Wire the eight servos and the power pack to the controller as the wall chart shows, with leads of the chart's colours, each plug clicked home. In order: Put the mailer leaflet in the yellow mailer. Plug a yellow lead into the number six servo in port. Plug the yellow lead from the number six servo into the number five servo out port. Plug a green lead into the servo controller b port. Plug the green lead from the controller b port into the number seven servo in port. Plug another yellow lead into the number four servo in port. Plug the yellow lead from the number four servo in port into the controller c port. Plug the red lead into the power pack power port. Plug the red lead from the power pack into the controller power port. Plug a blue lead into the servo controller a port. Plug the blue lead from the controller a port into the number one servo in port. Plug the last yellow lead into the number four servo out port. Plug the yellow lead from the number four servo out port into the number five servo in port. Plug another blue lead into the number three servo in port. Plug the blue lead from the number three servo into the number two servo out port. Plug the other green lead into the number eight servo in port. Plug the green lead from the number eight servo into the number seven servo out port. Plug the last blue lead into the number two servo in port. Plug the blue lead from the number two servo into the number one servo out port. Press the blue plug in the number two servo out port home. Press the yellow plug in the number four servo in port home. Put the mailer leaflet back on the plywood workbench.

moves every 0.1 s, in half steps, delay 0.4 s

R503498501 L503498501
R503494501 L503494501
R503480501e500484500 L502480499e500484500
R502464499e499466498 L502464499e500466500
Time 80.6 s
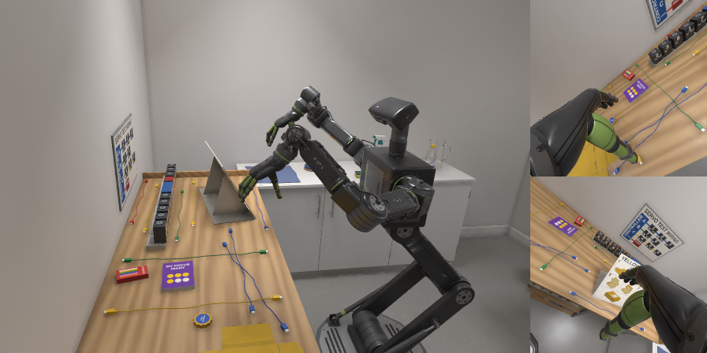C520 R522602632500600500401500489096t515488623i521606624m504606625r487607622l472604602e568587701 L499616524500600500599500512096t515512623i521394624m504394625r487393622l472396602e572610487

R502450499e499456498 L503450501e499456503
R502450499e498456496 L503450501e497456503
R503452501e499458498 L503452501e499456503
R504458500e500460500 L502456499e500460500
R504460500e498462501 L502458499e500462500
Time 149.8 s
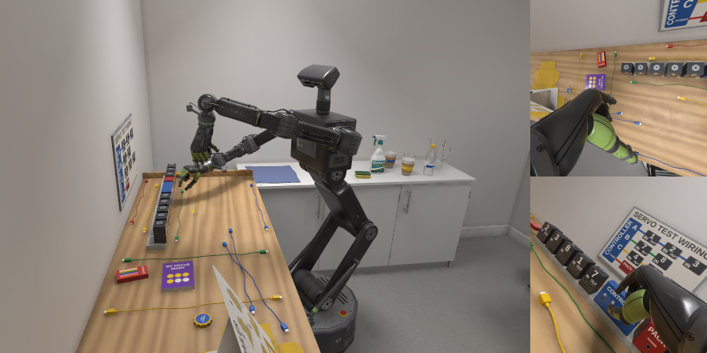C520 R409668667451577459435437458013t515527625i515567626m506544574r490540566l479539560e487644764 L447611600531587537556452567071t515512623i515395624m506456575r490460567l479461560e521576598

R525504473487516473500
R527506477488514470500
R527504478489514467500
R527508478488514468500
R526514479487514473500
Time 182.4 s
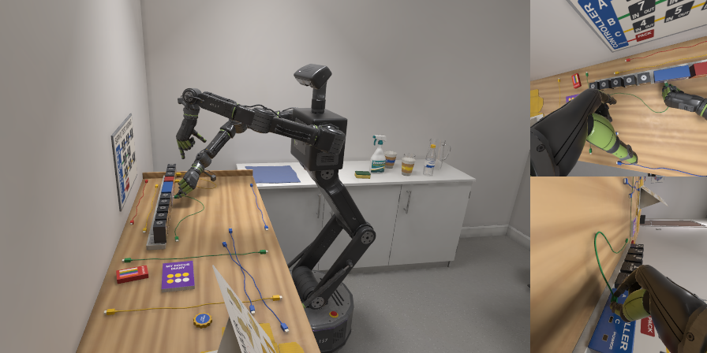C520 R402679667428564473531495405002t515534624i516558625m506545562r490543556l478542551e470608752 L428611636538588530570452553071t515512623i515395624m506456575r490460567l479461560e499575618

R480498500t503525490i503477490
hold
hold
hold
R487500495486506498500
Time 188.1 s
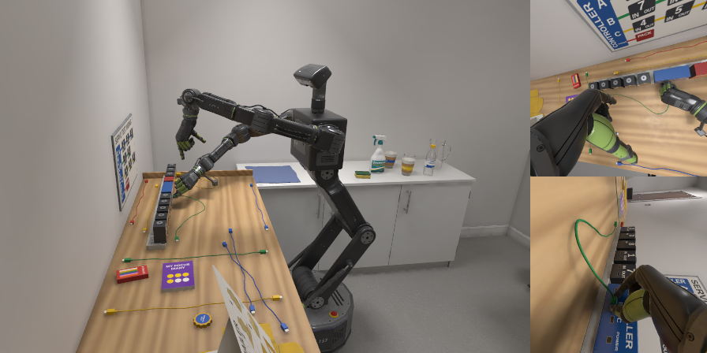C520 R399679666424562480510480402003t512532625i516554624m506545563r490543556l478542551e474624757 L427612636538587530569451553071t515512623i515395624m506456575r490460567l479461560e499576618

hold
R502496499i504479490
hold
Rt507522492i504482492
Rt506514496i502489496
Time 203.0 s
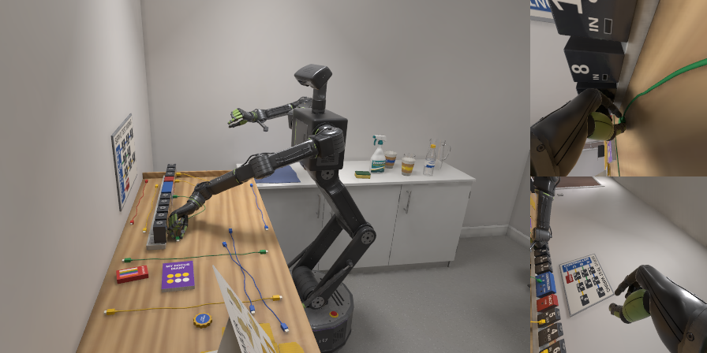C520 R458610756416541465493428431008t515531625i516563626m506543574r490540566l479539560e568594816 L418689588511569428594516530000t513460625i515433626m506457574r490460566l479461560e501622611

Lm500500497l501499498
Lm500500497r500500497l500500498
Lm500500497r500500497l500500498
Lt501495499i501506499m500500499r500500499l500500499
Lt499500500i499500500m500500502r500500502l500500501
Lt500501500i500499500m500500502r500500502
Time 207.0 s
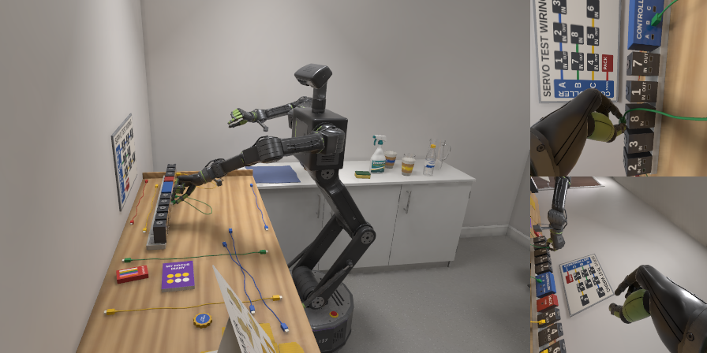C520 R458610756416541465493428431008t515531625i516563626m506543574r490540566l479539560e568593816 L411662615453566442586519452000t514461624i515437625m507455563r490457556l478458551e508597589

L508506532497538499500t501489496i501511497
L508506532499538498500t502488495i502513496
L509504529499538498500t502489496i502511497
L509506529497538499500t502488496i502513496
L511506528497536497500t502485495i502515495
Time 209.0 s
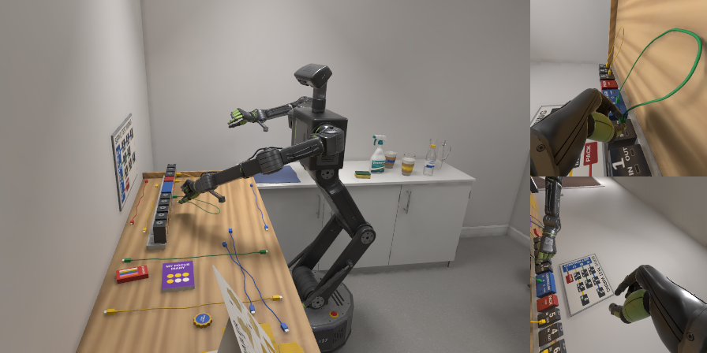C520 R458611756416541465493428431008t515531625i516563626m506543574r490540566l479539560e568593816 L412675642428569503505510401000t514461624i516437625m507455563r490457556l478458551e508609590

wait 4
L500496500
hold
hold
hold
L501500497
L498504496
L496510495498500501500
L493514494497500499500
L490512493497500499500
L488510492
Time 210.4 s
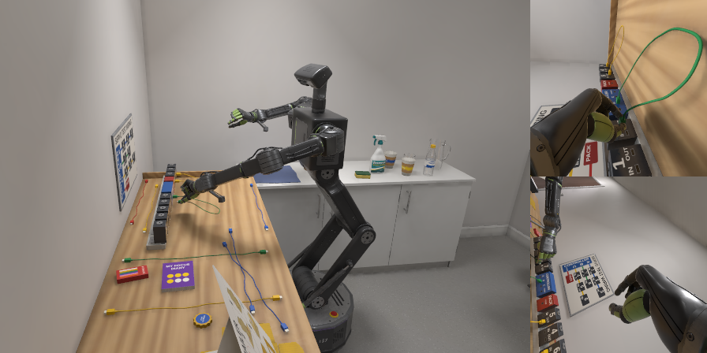C520 R458611756416541465493428431008t515531625i516563626m506543574r490540566l479539560e568593816 L412675641428569503505510401000t514461624i516437625m507455563r490457556l478458551e507609590

L488506492498500501500
L489502496
L492498497
L497498497
hold
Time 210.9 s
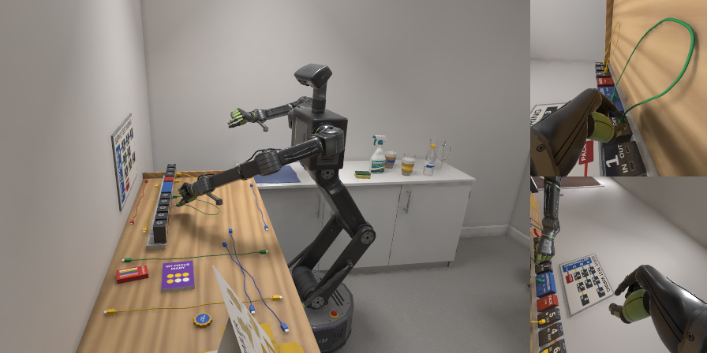C520 R458611756416541465493428431008t515531625i516563626m506543574r490540566l479539560e568593816 L409678640428570502505508400000t514461624i516437625m507455563r490457556l478458551e506612593

hold
hold
hold
hold
hold
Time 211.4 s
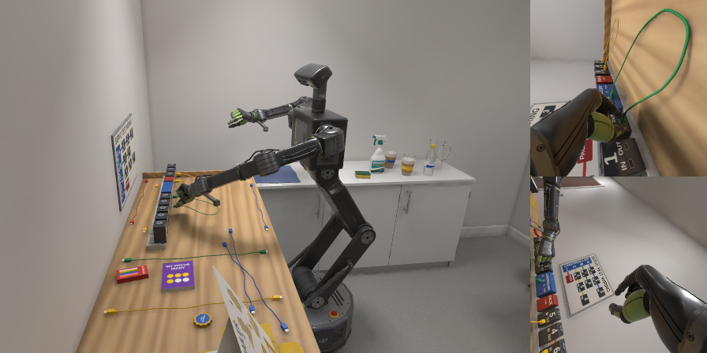C520 R458611756416541465493428431008t515531625i516563626m506543574r490540566l479539560e568593816 L407679639428569502505507400000t514461624i516437625m507455563r490457556l478458551e505613595

hold
L499498498
L498498496
L497498497
L495498498
L494498496
L493498494
L490500493t501487495i502514495
L488500492t501484494i502517494
L485500492t501482493i503519493
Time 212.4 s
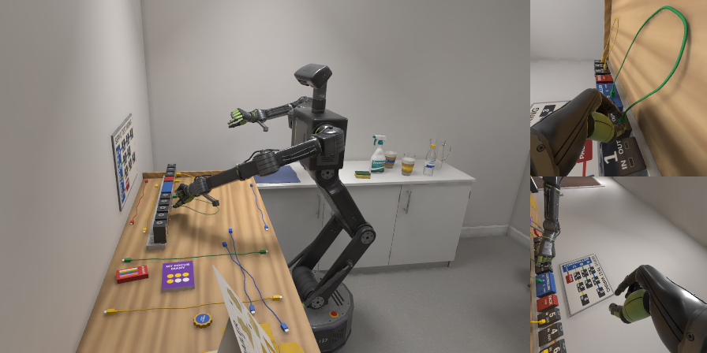C520 R458611756416541465493428431008t515531625i516563626m506543574r490540566l479539560e568593816 L406679639428569502505507400000t514461624i516437625m507455563r490457556l478458551e504614597

L485502492t501480492i503521493
Lt502477490i504523491
Li503524491
Lt501477490i503525490
hold
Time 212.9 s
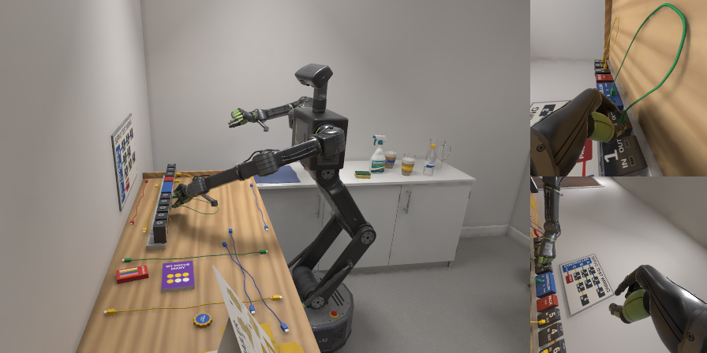C520 R458610756416541465494428431008t515531625i516563626m506543574r490540566l479539560e568593816 L404679639428570502504507400000t515460624i516437625m507455563r490457556l478458551e503615600

hold
hold
L493502494
L493502494500498500500
L489502494503496501500
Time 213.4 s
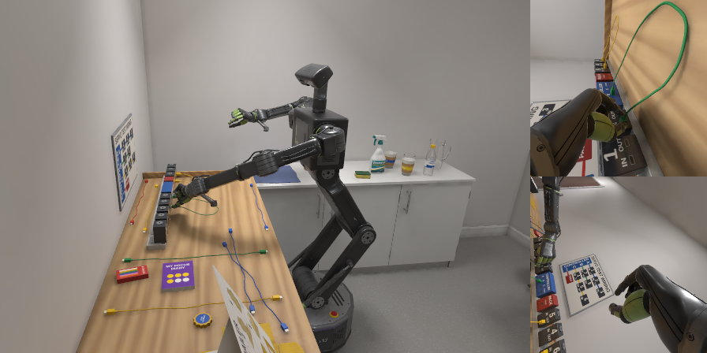C520 R458610756416541465494428431008t515531625i516563626m506543574r490540566l479539560e568593816 L404679638428569502504508400000t517459624i523437625m507455563r490457556l478458551e503615600

L485502496503494503500
L483500497
L481500498t499477489
L481502498497500499500
L486502498496500500500
L496502500496500502500
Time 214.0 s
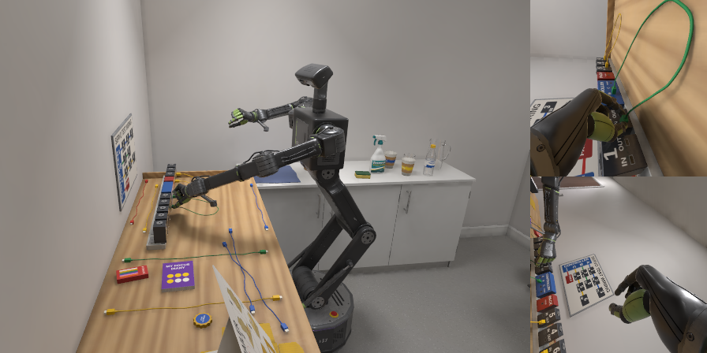C520 R458610756416541465494428431008t515531625i516563626m506543574r490540566l479539560e568593816 L403679639428569503506510401000t518460624i524438625m507455563r490457556l478458551e503616600

L503502501496500502500
L505502502
L508500503498502501500t501476489
hold
L503500503
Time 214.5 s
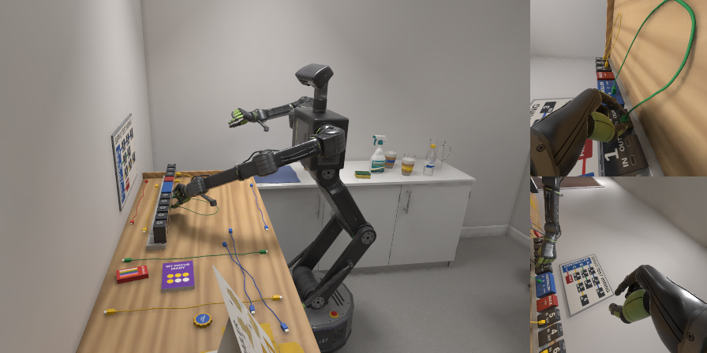C520 R458610756416541465494428431008t515531625i516563626m506543574r490540566l479539560e568593816 L403679639428569502506509401000t518461624i524439625m507455563r490457556l478458551e503615600

L499500503
L496500502
hold
hold
hold
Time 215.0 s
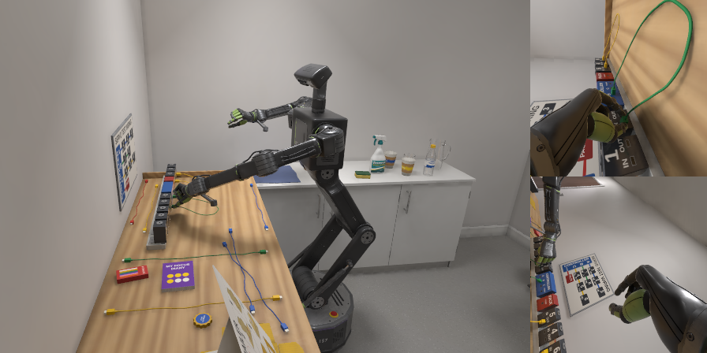C520 R458611756416541465493428431008t515531625i516563626m506543574r490540566l479539560e568593816 L404679639428569502505508400000t518461624i523439625m507455563r490457556l478458551e503615599

L497500499500496500500
L496502500502490499500
L490502498503488501500
L486502498503490501500t501475489i496522491
L483502497501490502500
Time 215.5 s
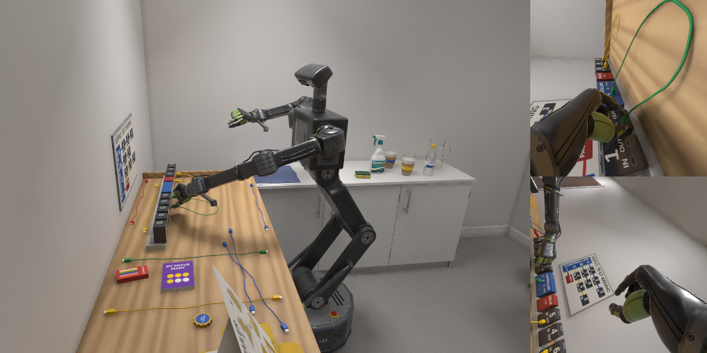C520 R458611756416541465493428431008t515531625i516563626m506543574r490540566l479539560e568593816 L403679639428569501506508401000t518461624i524439625m507455563r490457556l478458551e503615599

L479500497501492502500
hold
L484500494
L492500497
L499500498
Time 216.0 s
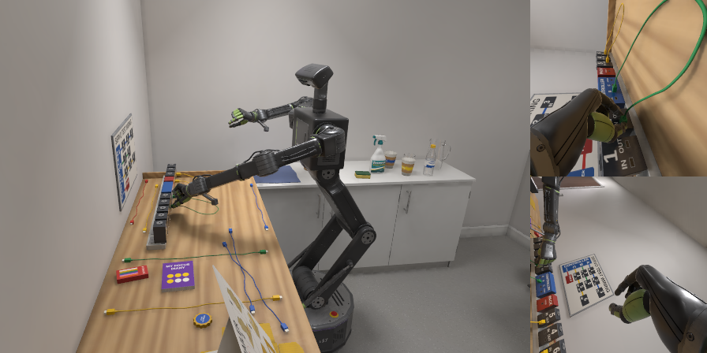C520 R459610757416541465494428431008t515531625i516563626m506543574r490540566l479539560e568593816 L403679640428570497514510402000t517461624i518438625m507455563r490457556l478458551e503615600

L504500498
L508498498
hold
Lt503479492i502521492
L499498498t502487495i501514495
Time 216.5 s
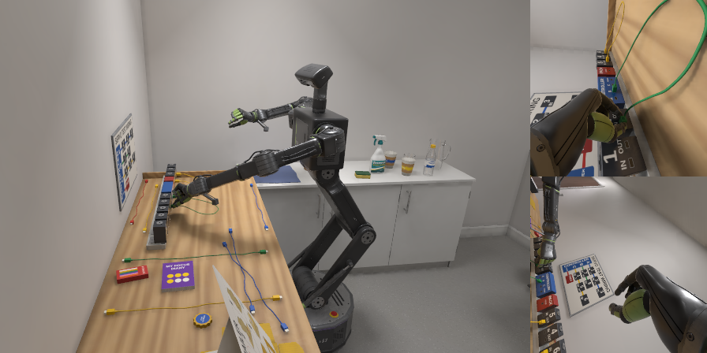C520 R458611756416541465493428431008t515531625i516563626m506543574r490540566l479539560e568593816 L403679640428569496515510402000t516461624i517438625m507455563r490457556l478458551e504615599

L497498497t502490497i500511497
L496496495t503488496i502512496
Lt503485494i502515495
Lt503482493i503517494
Lt503480492i503519493
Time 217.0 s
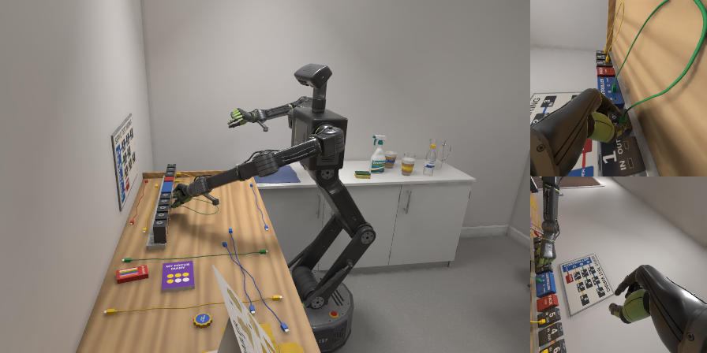C520 R458611756416541465493428431008t515531625i516563626m506543574r490540566l479539560e568593816 L403679640428569496515510402000t515461624i516438625m507455563r490457556l478458551e504614597

Lt503478491i503522492
Lt503475489i503524490
Rt500496500i499504500 Lt502481492i502519493
R497498499499502498500 Lt501494498i501506498
R490500502499506494500 Lt500501500i501499500
R479500507498510486500 L498492496t500503500i501498500
R472502511497512479500 L503486497t500502500
R465506514495516474500 L510472498
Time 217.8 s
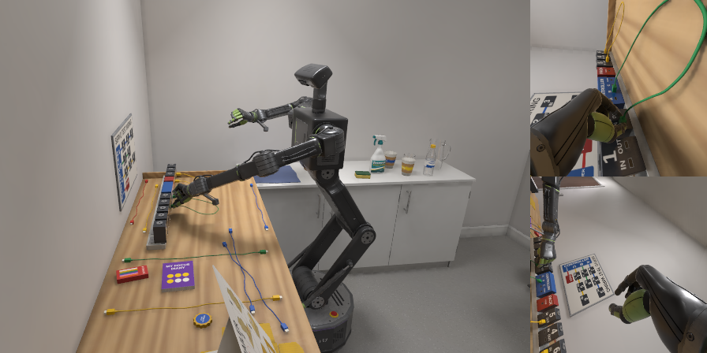C520 R458611756416542465493428431010t515529625i515565626m506544574r490540566l479539560e568593816 L403679640428569497515510402000t515461624i516438625m507455563r490457556l478458551e504615598

R461506516492518473500 L519456498
R458508515490520474500 L530440493502498499500t500504500i499501500m500501503r500501502l500501502
R458510513492522473500 L539434484504498500500t500505500i499502500m500501507r500501504l501503503
R459512512492522473500 L548434467510496502500i499502500m499502507r500503505l500502505
R461514511490524474500 L556440450516494501500m499500506r500501506l500501503
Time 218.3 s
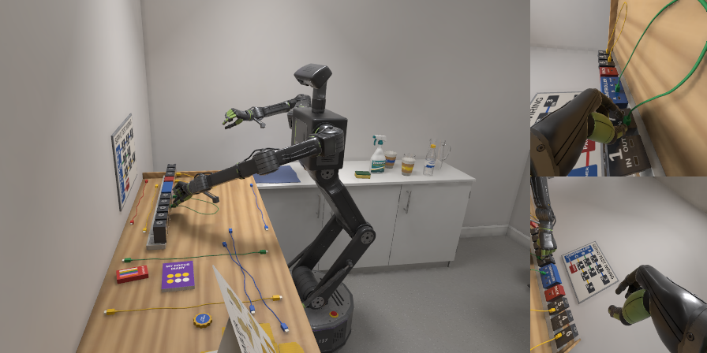C520 R450613759421555472473428435014t515527625i515567626m506544574r490540566l479539560e563590817 L404675639428569496515510402003t516464624i517435625m507455563r490457556l478458551e504612596

R460514508489524476500 L563446436521492502500m499500505l500500502
R458516509489524476500 L566450428521492502500m500499503r500499503l501500502
R455520508489522476500 L567452425521492503500m500500502r500500502
R451522507487522477500 L570454428521492503500m500499501r500500502l501500502
R452522505486520480500 L574456431521492503500m500500501l500500502
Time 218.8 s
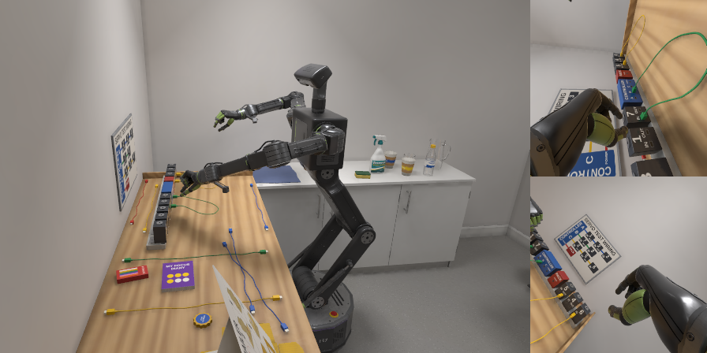C520 R437618764434572481442434453014t515527625i515567626m506544574r490540566l479539560e550587818 L418658630427568500520521404006t515468624i516437625m506457572r490460563l478461556e518599576

R457520502488518484500 L575454434520492504500r500500501
R470512501490512489500 L577454438517492503500i499500500
R483506501495508494500 L581454441515490504500
R494502501 L582454444516490506500
L584454443514490507500
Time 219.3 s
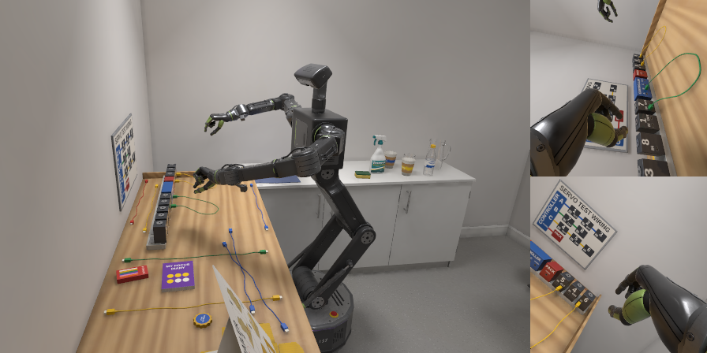C520 R425624765446582483423443471014t515527625i515567626m506544574r490540566l479539560e538590818 L434647613425566506526538411006t515468624i516437625m506457574r490459565l479461559e538600562

L582454444513490505500
L584456448513490505500
L585454454513488505500
L586454458511488504500
L591452462509486505500
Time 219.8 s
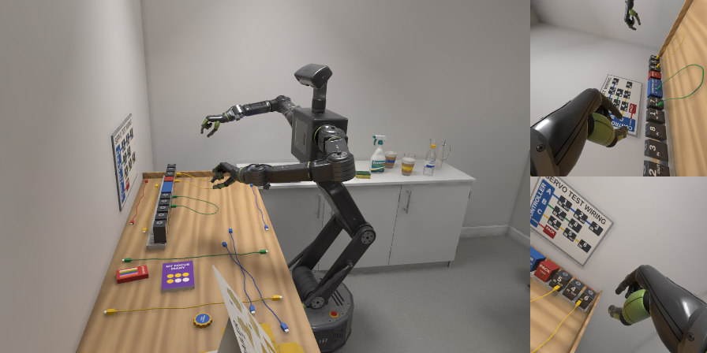C520 R422626765448584482419446477014t515527625i515567626m506544574r490540566l479539560e533593817 L458634596421561508532552421006t515468624i515437625m506457574r490460566l478461559e573600553

L591454464509486505500
L590454467509486505500
L589454468509486505500
L581458471506488504500
L568466475506490504500
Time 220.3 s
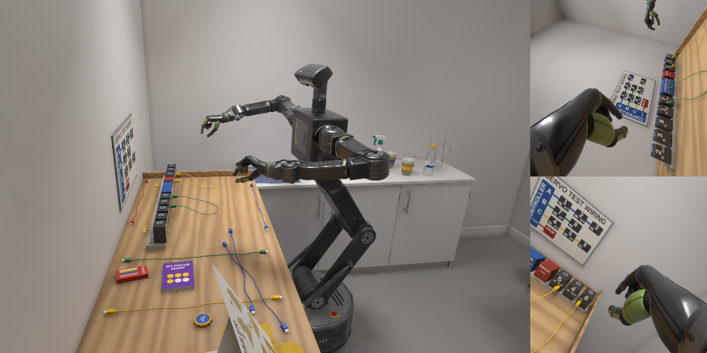C520 R422626765448584482419445477014t515527625i515567626m506544574r490540566l479539560e533593817 L479622586418557504538560430006t515468624i515437625m506457574r490460566l478461559e597599557

R500498500 L547476483505492502500e548504537
L527484487
L512492492500498500500
L503498497
hold
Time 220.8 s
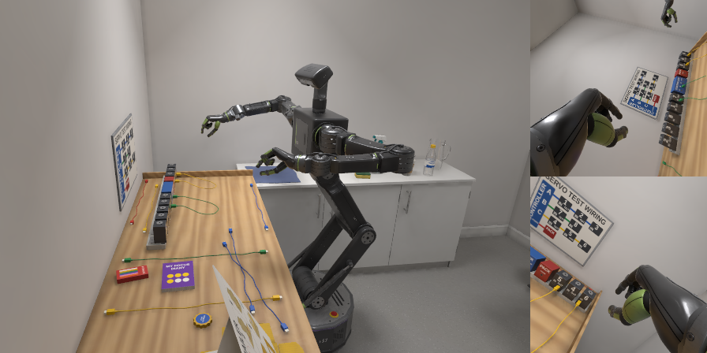C520 R422626766448584482419445477014t515527625i515567626m506544574r490540566l479539560e533593817 L501612578415553498543566439006t515468624i515437625m506457574r490460566l478461559e623598570

hold
hold
hold
R498500501
R496502500 L497502499
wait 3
R500498500
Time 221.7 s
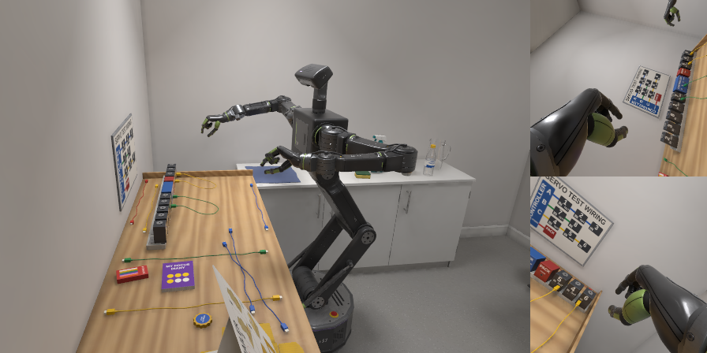C520 R422626766448584482419445477014t515527625i515567626m506544574r490540566l479539560e533594817 L503610577415553497544566439006t515468624i515437625m506457574r490460566l478461559e626598573

B500501505
B501502515
B502503528
B503505540
B504507551
B504508560
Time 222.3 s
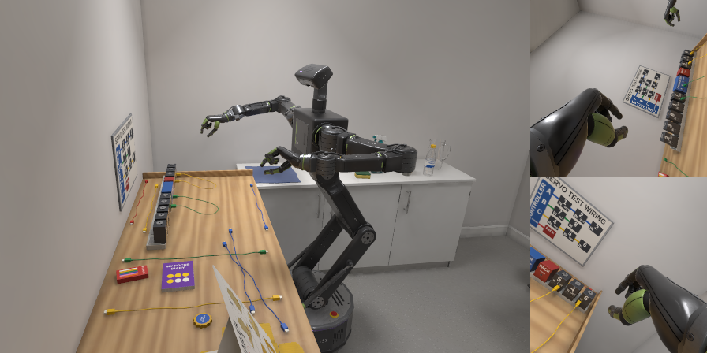C520 R421626764448584482420445476014t515527625i515567626m506544574r490540566l479539560e530594816 L504611576415553496544566440006t515468624i515437625m506457574r490460566l478461559e628598574

B505509568
B505510574
B505511577
B505511578
B505510577
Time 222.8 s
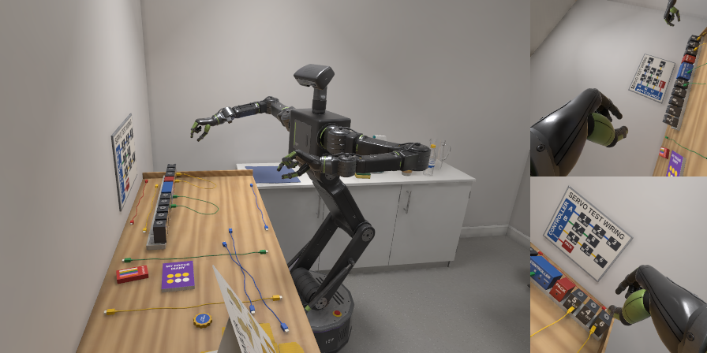C520 R409626733453584473425445462014t515527625i515567626m506544574r490540566l479539560e505594802 L524611562417553481554566449006t515468624i515437625m506457574r490460566l478461559e649598583

B505509574
B505509568
B504508560
B503507551
B503506541
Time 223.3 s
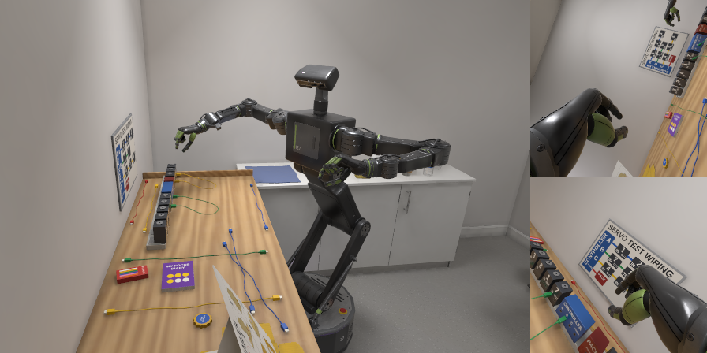C520 R402626684461584462437446444014t515527625i515567626m506544574r490540566l479539560e480594779 L557611549425553460566566464006t515468624i515437625m506457574r490460566l478461559e670598599

B502504529
B501502516
hold
hold
L498498501
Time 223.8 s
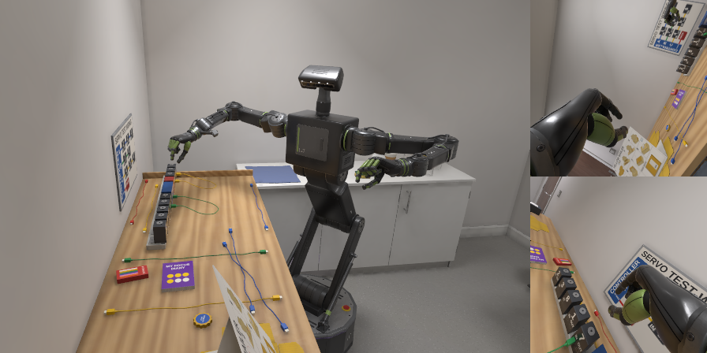C520 R407626642470584454451446432014t515527625i515567626m506544574r490540566l479539560e461594750 L588611545436553445572567480006t515468624i515437625m506457574r490460566l478461559e687598620

hold
hold
R495504494501502497500
R485510487501506493500
R473518475500510487500
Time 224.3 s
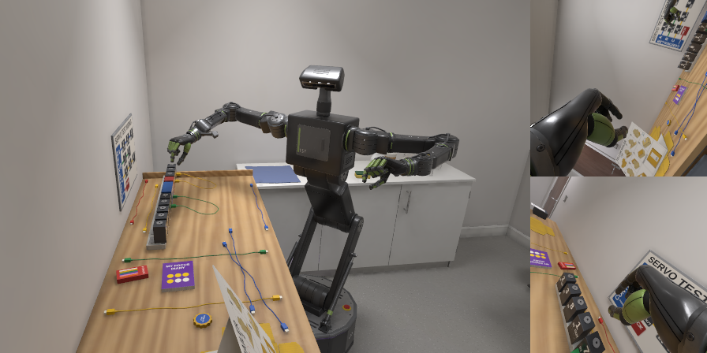C520 R407626639471584453452445431014t515527625i515567626m506544574r490540566l479539560e460594749 L590611545437553444572566481006t515468624i515437625m506457574r490460566l478461559e687598621

R460526466500516480500
R449534456498522477500
R442538452497524475500
R444542451496526473500
R447540452496526473500
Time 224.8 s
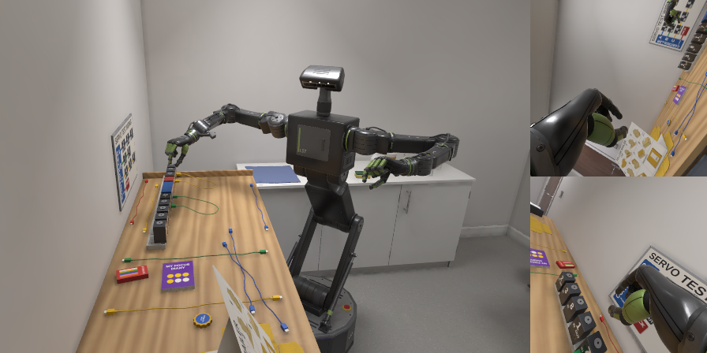C520 R403629636475586455445449434014t515527625i515567626m506544574r490540566l479539560e455598743 L590611545437553444572566481006t515468624i515437625m506457574r490460566l478461559e687598621

R450540455496526473500
R454540457496528473500
R457540460496528473500
R460538461495528476500
R463538464495526476500
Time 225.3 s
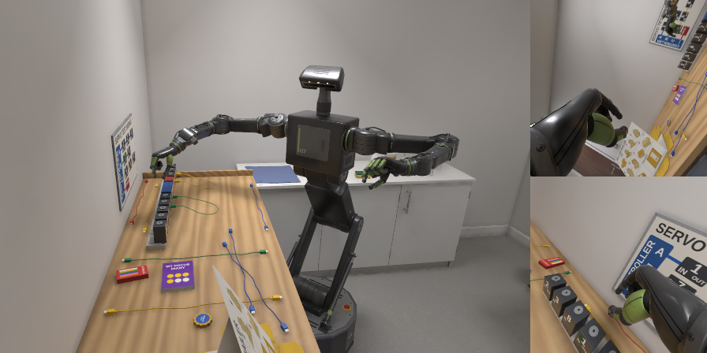C520 R389640623488589457421465450014t515527625i515567626m506544574r490540566l479539560e447610724 L590611545437553444572566481006t515468624i515437625m506457574r490460566l478461559e687598621

R467540467495526474500e493510428
R473546471494524477500e498512435
R480554476494522478500
R487572482497516484500
R493584485499512489500
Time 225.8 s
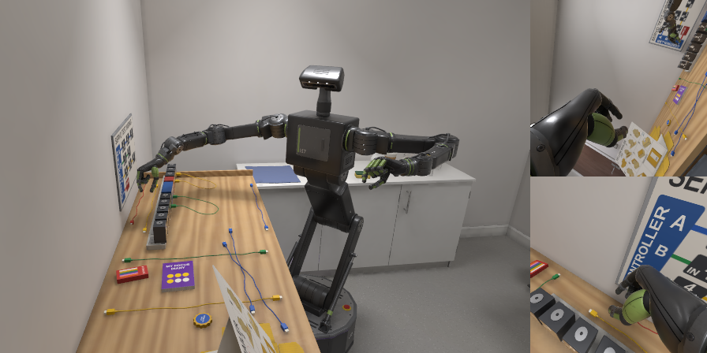C520 R380651613500589455406485470014t515527625i515567626m506544574r490540566l479539560e444616708 L590611545437553444572566481006t515468624i515437625m506457574r490460566l478461559e687598621

R499588489499506494500
R504580494
R505558497500502500500
R504534500
R503514501
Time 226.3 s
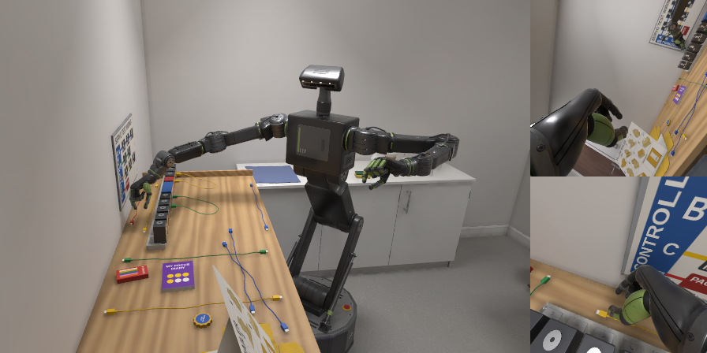C520 R375671606509587451401503487014t515527625i515567626m506544574r490540566l479539560e446624690 L590611545437553444572566481006t515468624i515437625m506457574r490460566l478461559e687598621

R501502502
hold
hold
hold
hold
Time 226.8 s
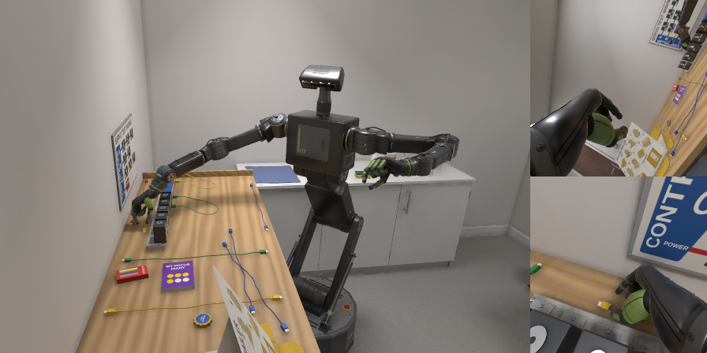C520 R376683605509587451401504488014t515527625i515567626m506544574r490540566l479539560e448627687 L590611545437553444572566481006t515468624i515437625m506457574r490460566l478461559e687598621

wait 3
R501496502
hold
R501496502
hold
hold
R502500499
R503502497500498500500
R504508494
R505510491500498500500
R507516492500498500500
R506516495
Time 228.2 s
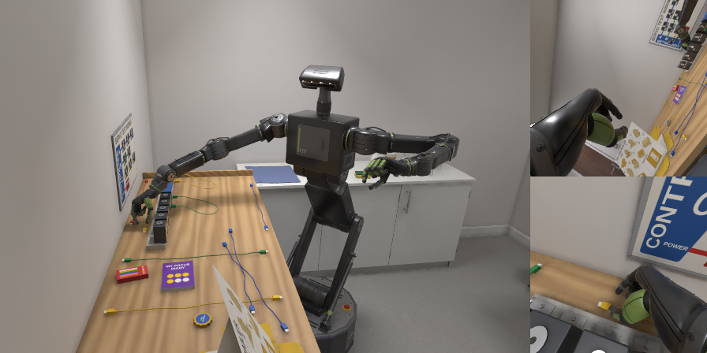C520 R376683605509587451401504488014t515527625i515567626m506544574r490540566l479539560e448627687 L590611545437553444572566481006t515468624i515437625m506457574r490460566l478461559e687598621

R504516498
R502514499
R503510501
hold
R502502504500498500500
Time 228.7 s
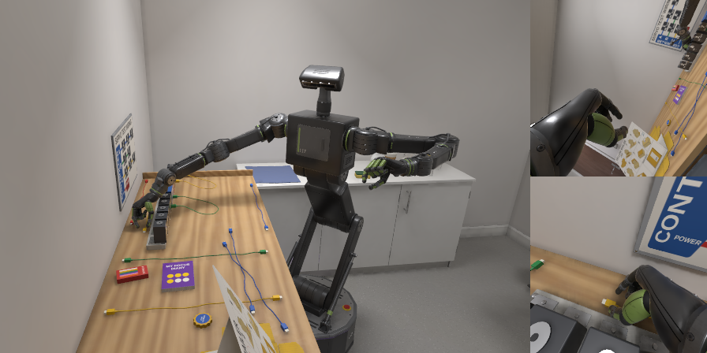C520 R377687603510587451401504486014t515527625i515567626m506544574r490540566l479539560e449629684 L590611545437553444572566481006t515468624i515437625m506457574r490460566l478461559e687598621

Rt500506500i501493500
hold
Ri500492499
Rt499505500i500492499
Rt499500500i500498500
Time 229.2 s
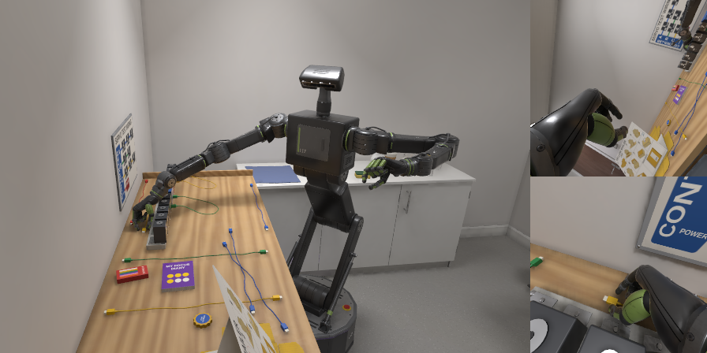C520 R378689603510587451401504486012t516528624i515566626m506544574r490540566l479539560e450630683 L590611545437553444572566481006t515468624i515437625m506457574r490460566l478461559e687598621

Rt501509497i502490497m500500499r500500499l500500499
Rt502519493i504481492m500500497r500500497l500500497
Rt502522491i504479490
Rt501514495i501487495m500500497r500500497l501500497
Rt501510497i498490496m500500497r500500497l501500498
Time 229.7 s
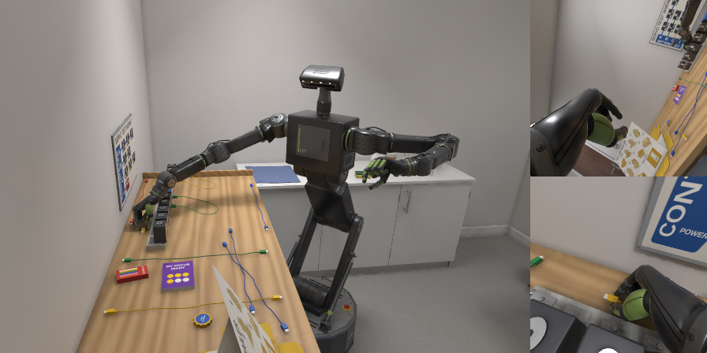C520 R378689603510587452401504485004t515533625i516559626m506544574r490540566l479539560e450630683 L590611545437553444572566481006t515468624i515437625m506457574r490460566l478461559e687598621

Rt503509497i498489496m500500497l501500498
Ri501489496m500500497r500500497l500500498
Rm500500497l500500498
hold
R501488502m500500497r500501497l500501498
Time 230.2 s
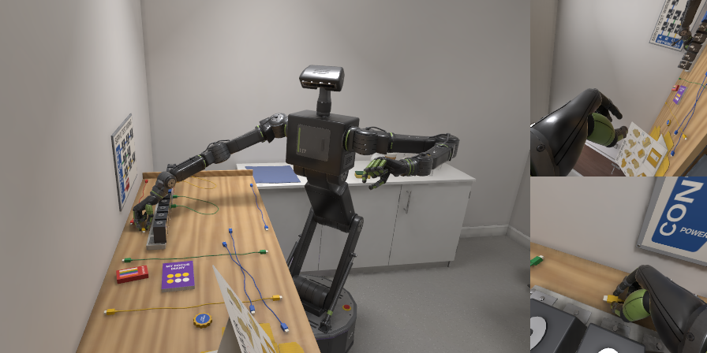C520 R378689603510587452401504485002t514535624i516558625m506544570r490540562l479539556e450630683 L590611545437553444572566481006t515468624i515437625m506457574r490460566l478461559e687598621

R499476503500502500500
R496454506498502501500t501511497m500500497l500501498
R494432511e482470533
R492410517497502499500m500501498r499501499l500501499
R491400524497502499500
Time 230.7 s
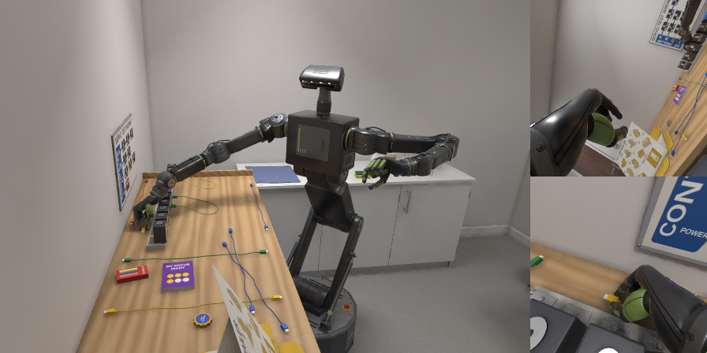C520 R378688603510587452401504485002t516534624i516558625m506544566r490540559l479540553e450630683 L590611545437553444572566481006t515468624i515437625m506457574r490460566l478461559e687598621

R491400533496500500500
R490406544494500501500r500502499
R489416558495500503500t502513496i502488496
R489426571495502503500
R489432580495504503500
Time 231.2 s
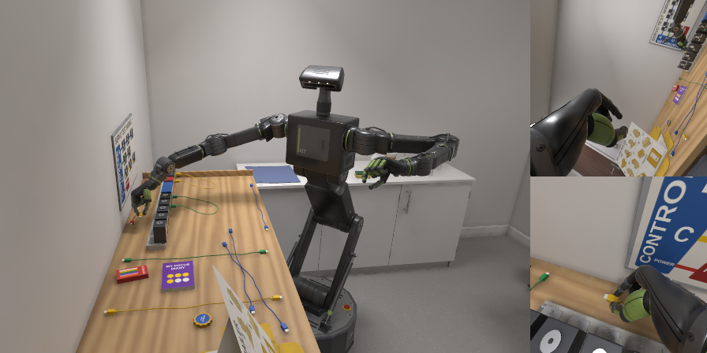C520 R375667607509586450401503487003t516534624i516558625m506545563r490541556l478542551e445621695 L590611545437553444572566481006t515468624i515437625m506457574r490460566l478461559e687598621

R487434586495504503500
R488436587495502504500t501511496i502488496
R488436587495502504500
R489436585495504503500t501510497i502489496
R489436585496504502500
